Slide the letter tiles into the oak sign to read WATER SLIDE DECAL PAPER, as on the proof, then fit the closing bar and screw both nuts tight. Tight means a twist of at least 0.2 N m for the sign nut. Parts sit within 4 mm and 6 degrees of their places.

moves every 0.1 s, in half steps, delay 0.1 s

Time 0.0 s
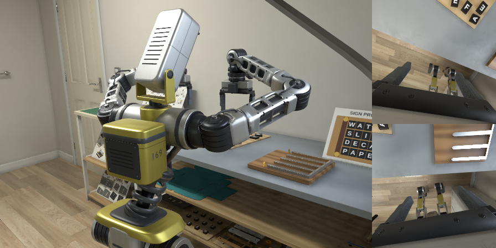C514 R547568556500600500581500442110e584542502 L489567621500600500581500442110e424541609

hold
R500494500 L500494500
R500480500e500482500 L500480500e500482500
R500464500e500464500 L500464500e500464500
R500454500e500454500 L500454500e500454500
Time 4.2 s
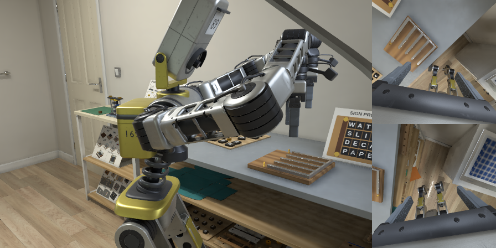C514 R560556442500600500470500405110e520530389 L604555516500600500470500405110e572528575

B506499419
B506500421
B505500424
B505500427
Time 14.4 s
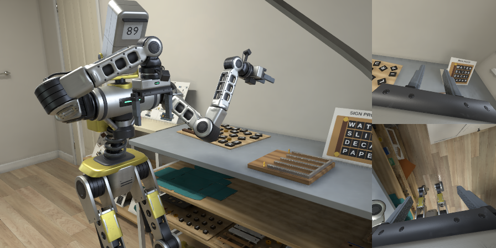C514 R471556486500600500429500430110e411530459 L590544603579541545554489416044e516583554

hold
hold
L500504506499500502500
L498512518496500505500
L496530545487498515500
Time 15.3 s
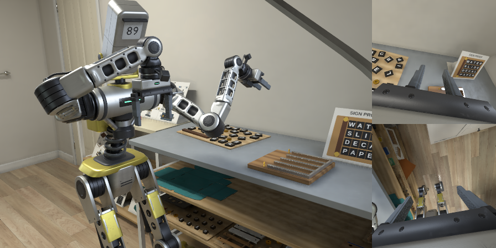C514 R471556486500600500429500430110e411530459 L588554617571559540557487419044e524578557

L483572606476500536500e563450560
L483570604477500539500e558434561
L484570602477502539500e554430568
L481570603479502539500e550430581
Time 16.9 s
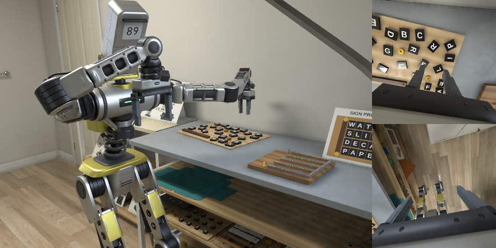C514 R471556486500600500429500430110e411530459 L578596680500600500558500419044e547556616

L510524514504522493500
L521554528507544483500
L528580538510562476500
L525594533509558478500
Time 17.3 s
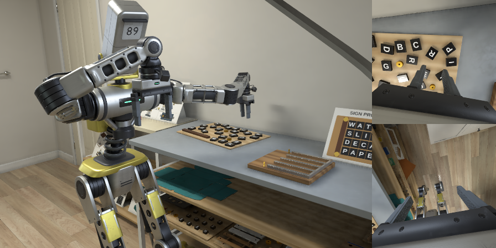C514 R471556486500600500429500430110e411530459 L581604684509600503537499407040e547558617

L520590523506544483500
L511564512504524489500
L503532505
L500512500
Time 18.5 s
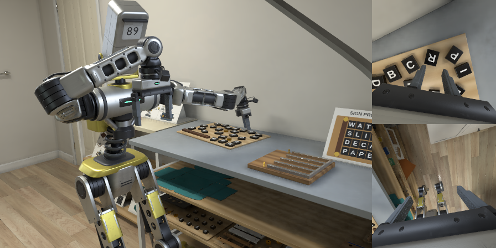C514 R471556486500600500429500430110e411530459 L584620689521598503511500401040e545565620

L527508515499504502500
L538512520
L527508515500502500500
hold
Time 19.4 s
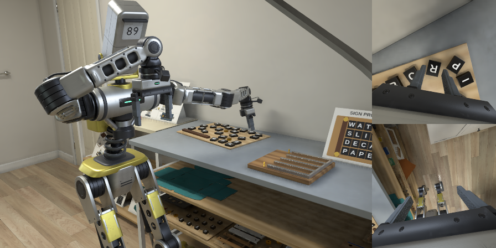C514 R471556486500600500429500430110e411530459 L591621692520598502509500400040e543565629

L502520501
L500528500
L500522500
L500514500
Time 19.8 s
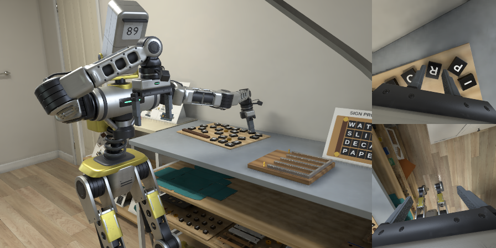C514 R471556486500600500429500430110e411530459 L591626692520598502509500400040e543566629

hold
hold
L500500500
hold
L500500500500500500485
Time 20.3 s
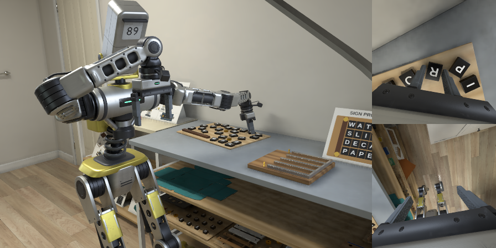C514 R471556486500600500429500430110e411530459 L591627692520598502509500400040e543567630

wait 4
L500500500500500500490
L500498500
L500488500
L500472500
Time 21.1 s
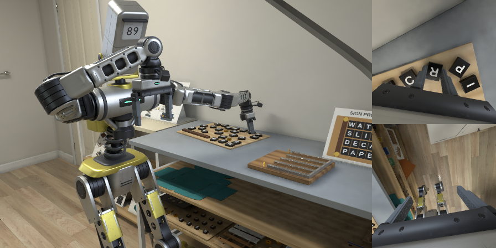C514 R471556486500600500429500430110e411530459 L591627692520598502509500400033e543567630

L500446500e506474494
L501428498500502500500e508466494
L497438489498506499500e508474488
L497462472498514499500e509488471
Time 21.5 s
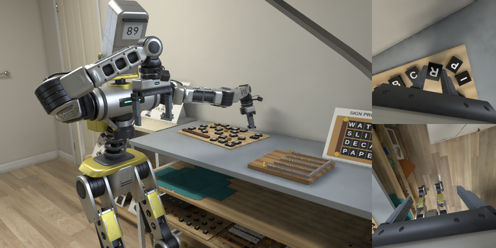C514 R471556486500600500429500430110e411530459 L591615692520598502507500400033e544561628

L495484437500534500500e514502437
L493496403500552500500
L489500379500564500500
L485500369500570500500
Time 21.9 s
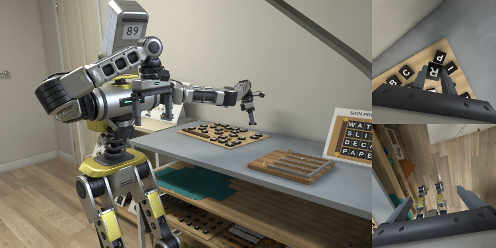C514 R471556486500600500429500430110e411530459 L590611680521598497485500401033e547562617

L485502365499574502500
L485502365499574502500
L485504365499574502500e484494400
L483502364499574502500e480470399
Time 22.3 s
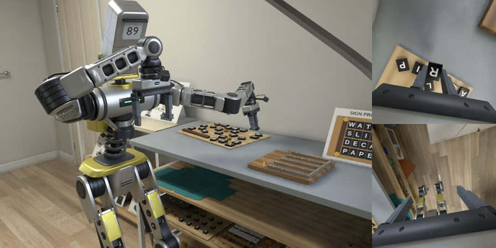C514 R471556486500600500429500430110e411530459 L586611648516598486432501427033e545565589

L483500364499574502500e471470400
L482502366499574502500e466472409
L484502367499574502500e457474411
L483500369500574500500e454486420
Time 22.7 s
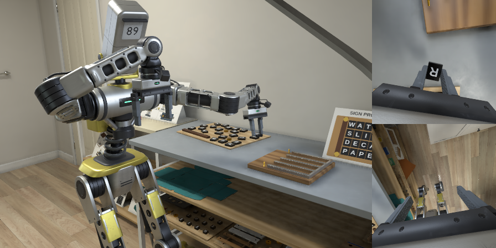C514 R471556486500600500429500430110e411530459 L583612619506598480404500473033e538559568

L483500369500574500500e447500424
L483500371500572500500e444506432
L483500371500572500500e446504440
L484502373499572502500e446498447
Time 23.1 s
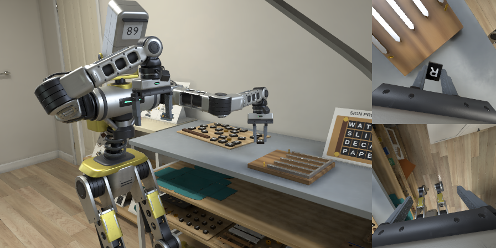C514 R471556486500600500429500430110e411530459 L579611591495598480404500528033e526559553

L485512382499566502500
L486520399498556499500
L490528432498538499500
L496532465500520500500
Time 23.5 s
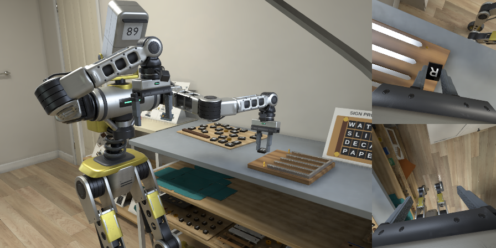C514 R471556486500600500429500430110e411530459 L576614567486598485426500568033e517561546

L500522487500508500500
hold
hold
hold
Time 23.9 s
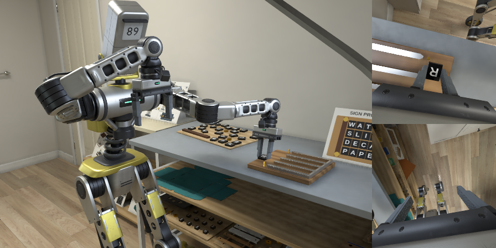C514 R471556486500600500429500430110e411530459 L576618564485598486430500572033e517562546

L501508498
L501516498
L501524498
L502528501
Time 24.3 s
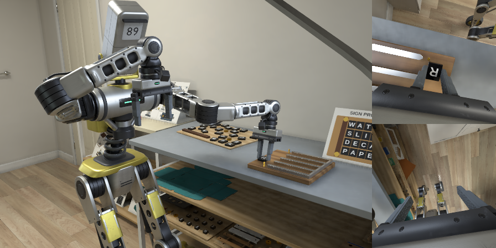C514 R471556486500600500429500430110e411530459 L576620564485598486430500572033e517563546

L503522499
L503510497
L510504489
L519504481
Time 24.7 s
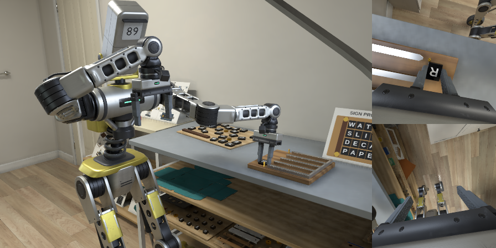C514 R471556486500600500429500430110e411530459 L576624563485598486430500572033e517565547

L525504474
L528504473
L526504473
L523504476
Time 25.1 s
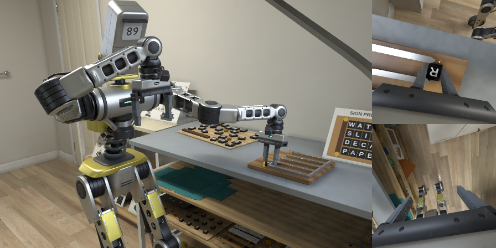C514 R471556486500600500429500430110e411530459 L582624558485598486430500572033e520565549

L516504484
L509504490
hold
hold
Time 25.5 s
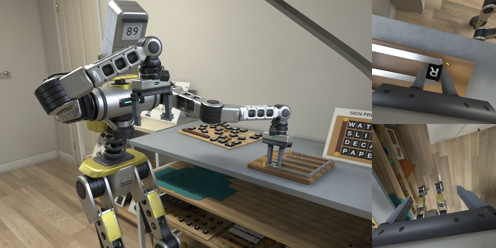C514 R471556486500600500429500430110e411530459 L584624555485598486430500572033e522564550

hold
L500500500
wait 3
L500500500500500500514
L500500500500500500507
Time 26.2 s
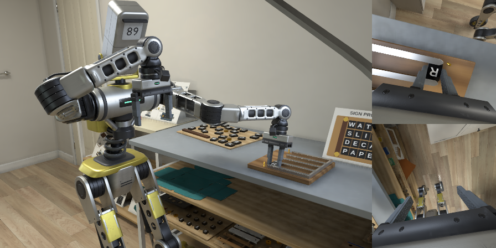C514 R471556486500600500429500430110e411530459 L584624555485598486430500572034e522564550

hold
hold
L500494500
L500480500
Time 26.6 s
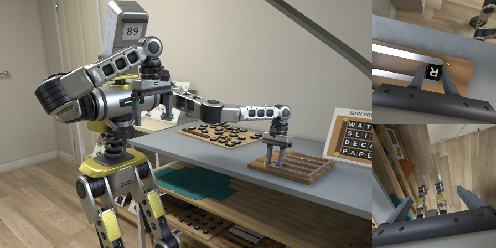C514 R471556486500600500429500430110e411530459 L584623555485598486430500572040e522564550

L500460500500498500500
L501442504
L496442520500494500500
L487466548503484499500
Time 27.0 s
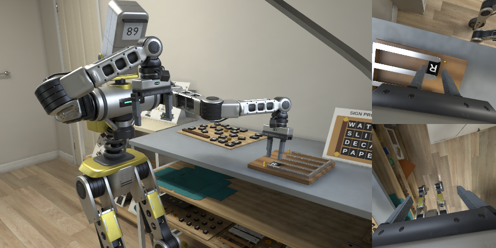C514 R471556486500600500429500430110e411530459 L584613557486598485429500570040e521560549

L477492579503472499500
L470502606503464499500e498504499
L466502624505458497500e506504506
L462500631505456497500e518506516
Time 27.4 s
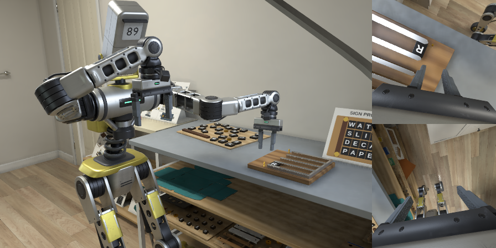C514 R471556486500600500429500430110e411530459 L578612578492598484413501550040e521560549

L462502633506456500500
L464502631506456500500
L464502631506456500500
L462500631506456500500
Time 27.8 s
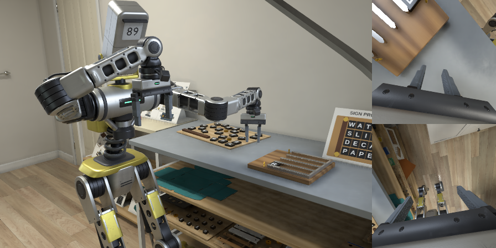C514 R471556486500600500429500430110e411530459 L571612603497599486403500523040e526562554

L462500631506456500500
L462502631506456500500e548506572
L462502633506456500500e548502580
L462500633508456502500e545502590
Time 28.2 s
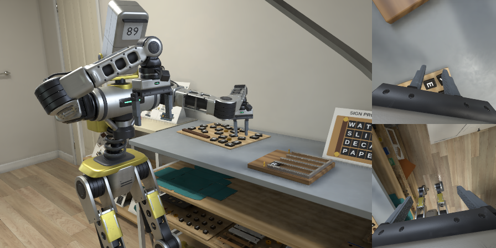C514 R471556486500600500429500430110e411530459 L562612635502600490401500486040e539564572

L462500631508456502500
L462500631506458502500
L462500631506456502500
L462500631506456502500
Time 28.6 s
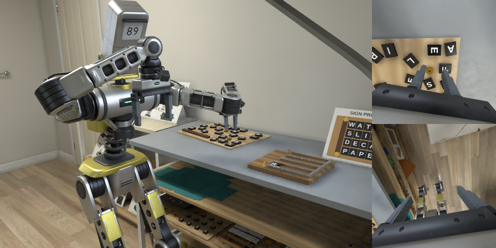C514 R471556486500600500429500430110e411530459 L555612660502600494409500458040e545565589

L460502630505456504500
L461506626505458504500
L467518609505464504500
L477538579506474502500
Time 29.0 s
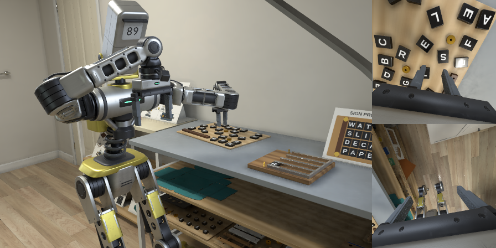C514 R471556486500600500429500430110e411530459 L546613687501600498427499432040e547564614

L487548548504484501500
L496540520
L499524504502498501500
L501512498
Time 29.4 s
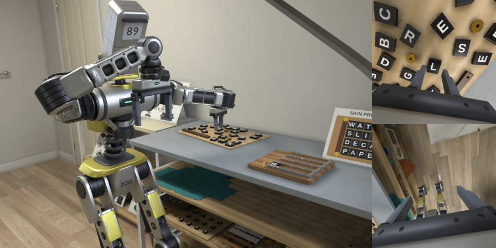C514 R471556486500600500429500430110e411530459 L544622696500600500435500424040e545565624

hold
hold
hold
L503510499
L503520499
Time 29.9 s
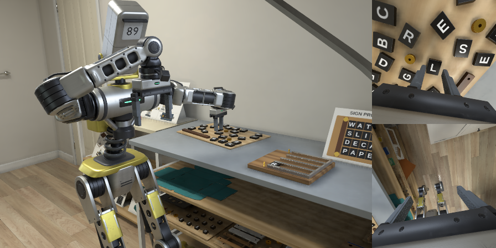C514 R471556486500600500429500430110e411530459 L544623696500600500435500424040e545565624

L502524501
L502522501
L500514500
hold
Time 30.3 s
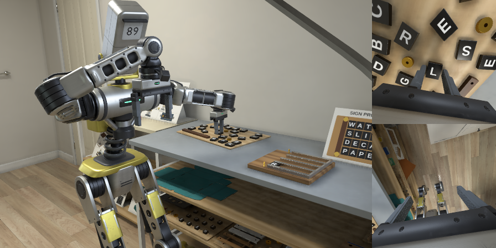C514 R471556486500600500429500430110e411530459 L544627696500600500435500424040e544566624

hold
hold
L500500500498500499485
hold
L500500500500500500500
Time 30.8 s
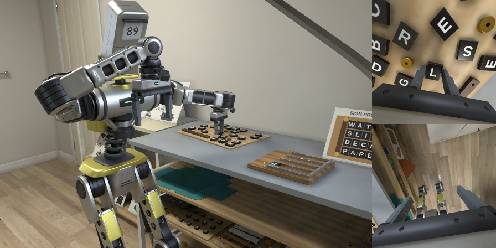C514 R471556486500600500429500430110e411530459 L544628696500600499435500424033e544566625

hold
hold
hold
L500494500
L500482500
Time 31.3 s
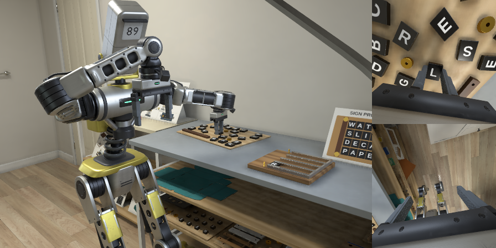C514 R471556486500600500429500430110e411530459 L544628696500600500435500424033e544566624

L500458500
L499432502
L502430494500498500500
L506450483500494500500
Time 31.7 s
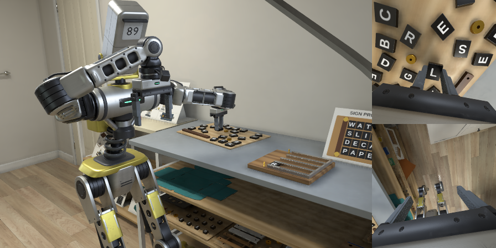C514 R471556486500600500429500430110e411530459 L544617696500600500435500424033e545564624

L514476456500486500500
L525492422498474499500
L536498394498464499500
L541500381499458502500
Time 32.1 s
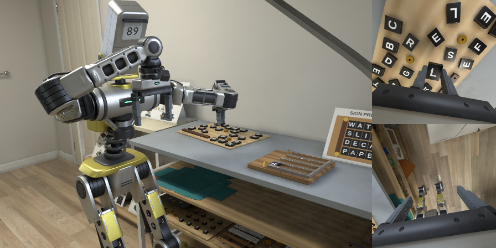C514 R471556486500600500429500430110e411530459 L548612684501600500446500416033e547564609

L542500375499456502500
L542500375500456500500
L543500373498458499500
L543500373498456499500
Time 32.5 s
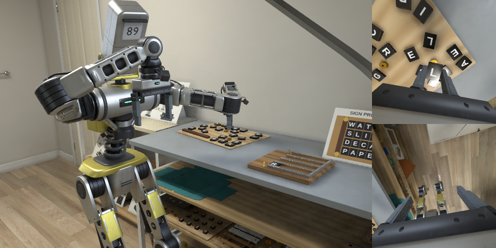C514 R471556486500600500429500430110e411530459 L557612657500600501476501403033e543564583

L542500375498456499500
L542500375499456502500
L542500375499456502500e451482417
L544500376498456499500
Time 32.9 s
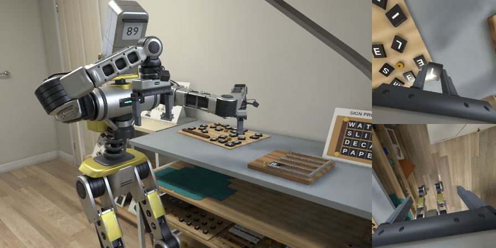C514 R471556486500600500429500430110e411530459 L566612630500600501508501400033e534561563

L544500376498456499500
L542500375498456499500
L543500373500456500500
L543498373500454500500
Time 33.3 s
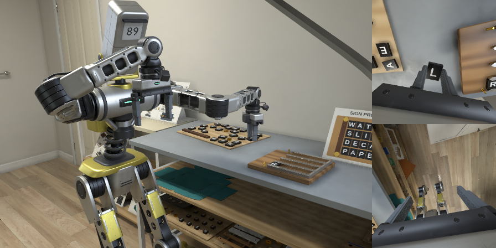C514 R471556486500600500429500430110e411530459 L576612603500600500540500408033e523559551

L541504381498456499500
L537516392499460497500
L529528415499470497500e487502489
L518534449498482499500
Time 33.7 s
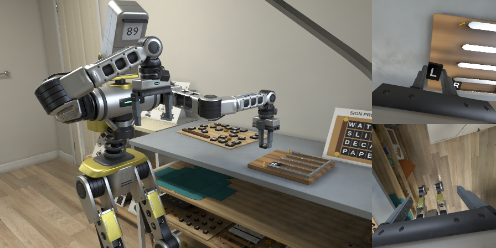C514 R471556486500600500429500430110e411530459 L583613580500600500563500422033e519559547

L509526478498492499500
L502514494
hold
hold
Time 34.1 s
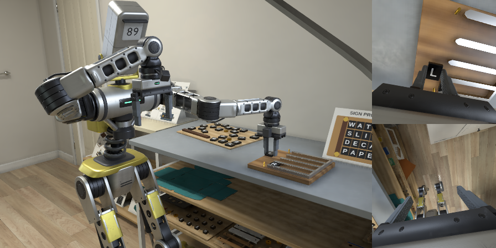C514 R471556486500600500429500430110e411530459 L586618573500600500569500428033e518560547

hold
L501506503
L501514503500498500500
L499526502
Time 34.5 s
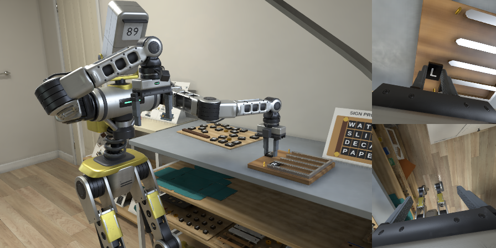C514 R471556486500600500429500430110e411530459 L586620573500600500570500428033e519561547

L500530500
L503522499
L503510497
L509504490
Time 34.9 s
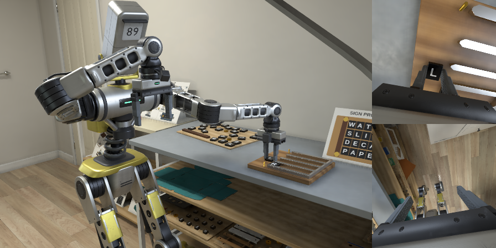C514 R471556486500600500429500430110e411530459 L586624573500600500570500429033e519563548

L517504480
L523504474
L528504473500500500500
L528504473
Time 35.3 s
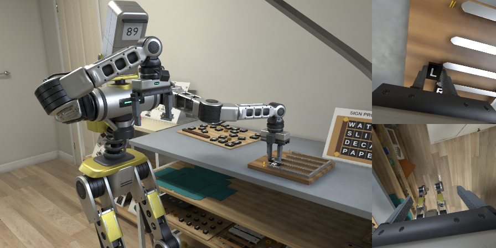C514 R471556486500600500429500430110e411530459 L590624569500600500570500429033e520563549

L524504476
L516504482
L509504490
hold
